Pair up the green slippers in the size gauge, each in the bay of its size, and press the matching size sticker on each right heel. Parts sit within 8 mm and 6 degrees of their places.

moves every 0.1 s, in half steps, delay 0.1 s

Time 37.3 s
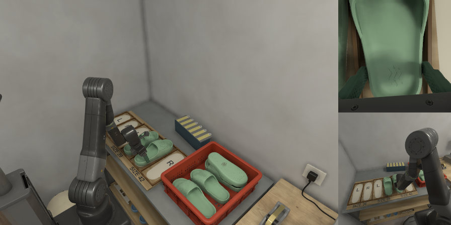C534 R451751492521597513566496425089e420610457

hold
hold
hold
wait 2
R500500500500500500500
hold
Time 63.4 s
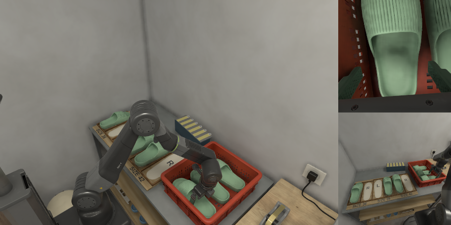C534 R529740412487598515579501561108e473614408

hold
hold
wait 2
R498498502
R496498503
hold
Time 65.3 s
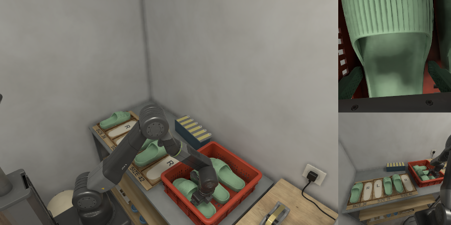C534 R529753413490599513578500562108e480621411

R496500499500500500460
R498500502500500500460
R498498502500500500460
hold
R498498500500500500490
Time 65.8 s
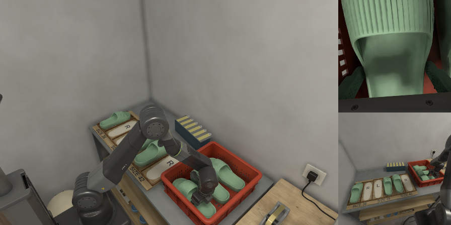C534 R528754413489599513578500562098e480621411

R498498500502500500490
R498498500502500500490
hold
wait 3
R498476500
R498452500
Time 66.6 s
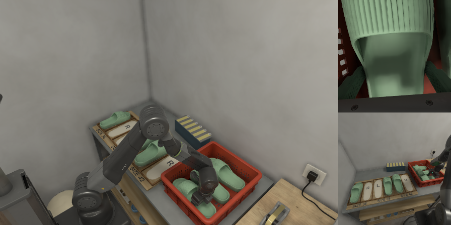C534 R529754413489599513578500562098e480621410

R498430500505500505500
R496416501511500510500
R498404500515500512500
R498400500515500512500
R498404500515500512500
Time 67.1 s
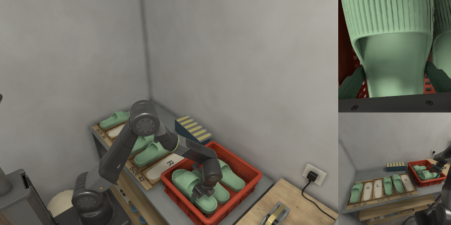C534 R528735413484597520578500562098e472613406

R498412502513500510500
R498434502511500508500
R496456499507500505500
R496478499503500504500
hold
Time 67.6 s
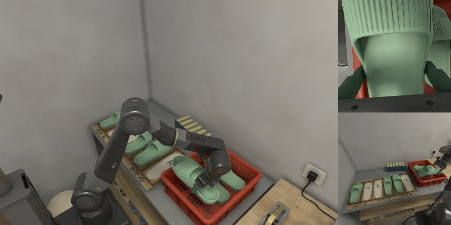C534 R529715413477593530578500562098e466608402

hold
hold
R486498516500512500500
R472498531500526500500
R462496541498532500500
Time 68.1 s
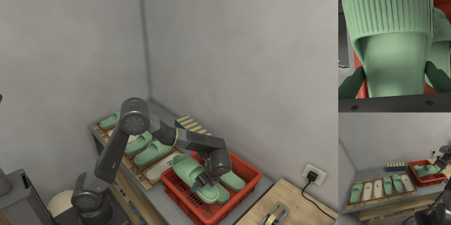C534 R528715414477592531580500560098e465607403

R460498543498534500500
R460498545498536502500
R460498543500536502500
R460496543500536500500
R460496545498536500500
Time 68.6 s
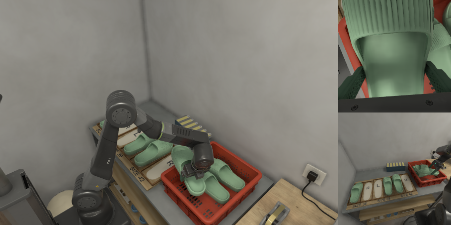C534 R518715425487593535595502530098e453601406

R460496545498536502500
R460498545498536502500
R460500545498536500500
R458498545500536500500
R455498547500536500500
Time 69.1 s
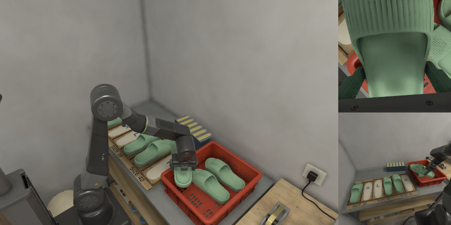C534 R508715438499594535600503496098e441596408

R455500549498536502500
R455500550498536502500
R457500551500536500500
R455502552500536500500
R453502552498536500500
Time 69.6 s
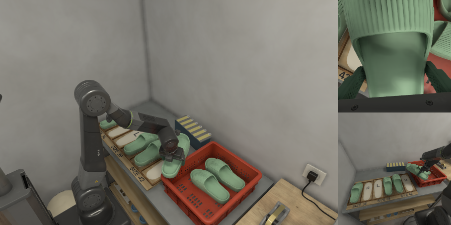C534 R497715451510594532593503462098e429594411

R452502554498536502500
R452502554500536502500
R452504554500536500500
R453510550500536500500
R460530543500530500500
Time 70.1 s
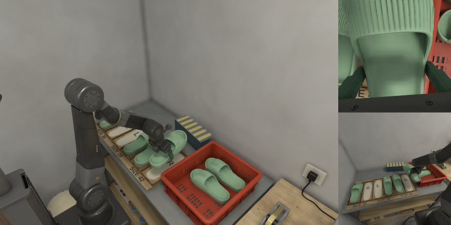C534 R484716466519595525575502434098e422593415

R471554533500522500500
R486570516
R496572503502504500500
R498558498
R500540498
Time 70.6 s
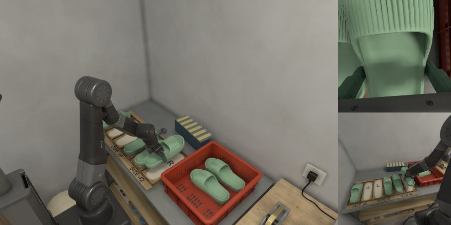C534 R478731473523595521563502422098e427598430

R500520498
hold
R498498498
hold
R500502498500500500500
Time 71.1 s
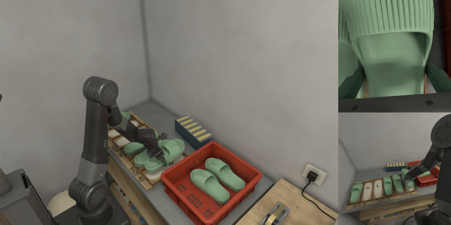C534 R478737473523595521562502422098e430600435

R501518496497500506500
R501538496493500509500
R501550496490500511500
R499550496490500511500
R499540496495500507500
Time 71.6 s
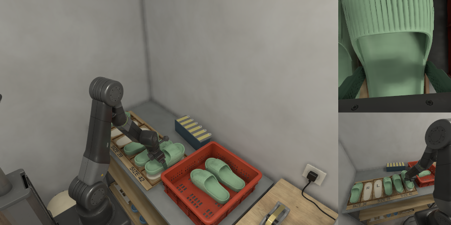C534 R478744473517597516562502422098e435604441

R501528496497500504500
R499522496
R498518498
hold
hold
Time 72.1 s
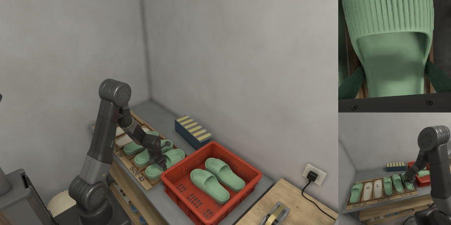C534 R478752472513598513562502422098e440610448

hold
hold
R498502498500500500511
hold
hold
R500500498
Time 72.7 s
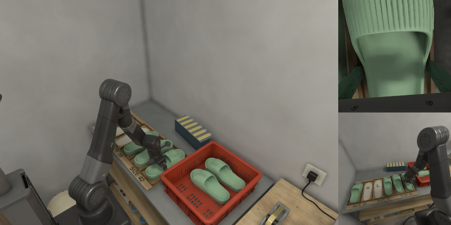C534 R478753472513598513562502422109e440610448

hold
hold
hold
R498476498
R500448498
R500424498502498500500
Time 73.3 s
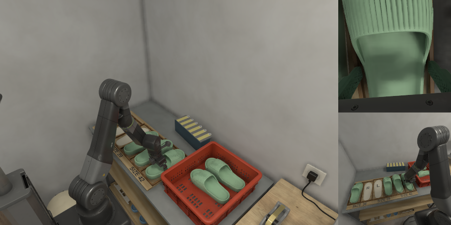C534 R478751472513598513562502422109e439609447

R500414498502494500500
R502406498502484500500
R506404497502476500500
R515414490502470500500
R526432485502466498500
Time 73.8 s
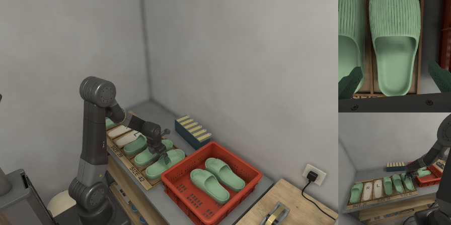C534 R479728472512598516570503429109e428597428

R541458479504464499500
R554480473504464501500
R563496468504464501500
R567504465504464499497
R568504463504464499500
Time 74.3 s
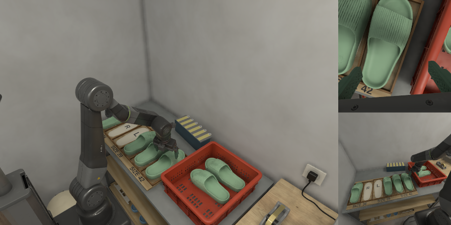C534 R491718466506597523590505456109e431596420

R568504463502464498500
R567504465502464498500
R565506464504464499500
R566504462504464499500
R568504463504464497500
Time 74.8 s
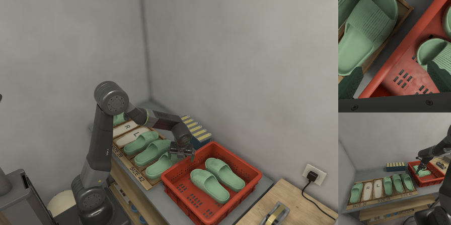C534 R509719456498596527599505488106e445600419

R567504465504464497497
R565504464504464499500
R565504464504464499500
R566504462504464499496
R566504462504464499500
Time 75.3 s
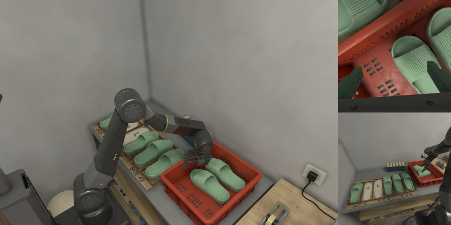C534 R528721446490595529597504523104e461608417

R564504462502464498500
R563510464502464498500
R563518464501466496500
R555538469497472494500
R539556477493478491500
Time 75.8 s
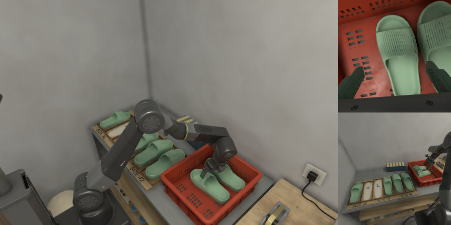C534 R546724436482595526584501554102e477619415

R520570488487488488500
R506572497486496486500
R498558502489498489500
R498542500491500493500
R498520500
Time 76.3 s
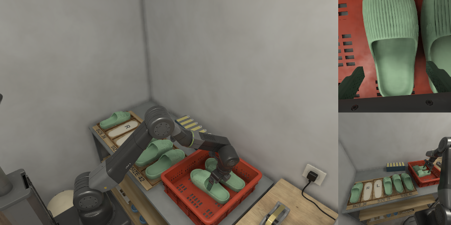C534 R552741433488598515578500563102e485627419

hold
R498498500500500498500
hold
hold
R496514501
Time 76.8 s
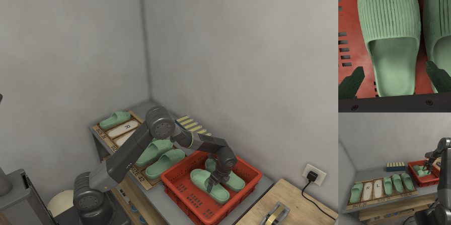C534 R552743433489599513578500563102e485628420

R494528503
R494534501
R496530499
R498526500
R498522502
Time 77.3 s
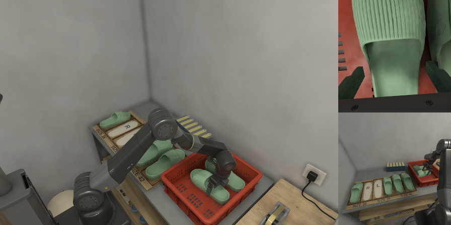C534 R551750433489599513578500563102e488631421

hold
R496502499
R498498500500500498460
R498498500500500498460
R498498500498500500460
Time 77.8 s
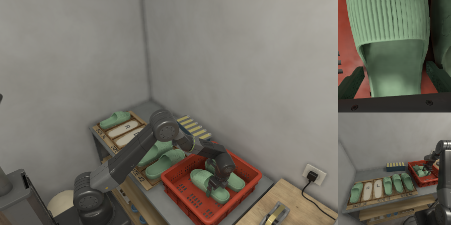C534 R551753433490599513578500563102e489633421

R498498500498500500460
R498498500500500500490
R498498500500500500490
R498498500500500500490
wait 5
R498476502
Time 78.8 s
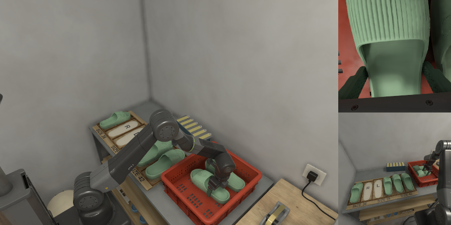C534 R551753433490599513578500563090e489633421

R498454502502500502500
R498430500505500505500
R498418500511500508500
R498404500515500512500
R498402500514500514500
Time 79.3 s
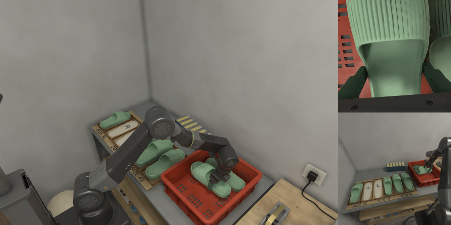C534 R551738433486597518578499563090e485627418

R498406500515500512500
R496414501513500510500
R496434499511500508500
R498458500507500505500
R498480500503500504500
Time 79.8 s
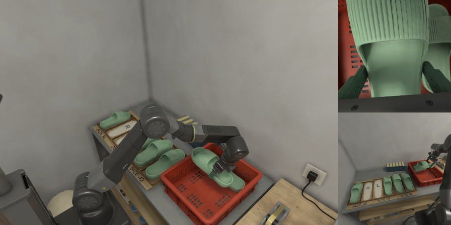C534 R551716433477593529578499563090e481622413

R498492502
hold
hold
R478498515500506500500
R457498535500512500500
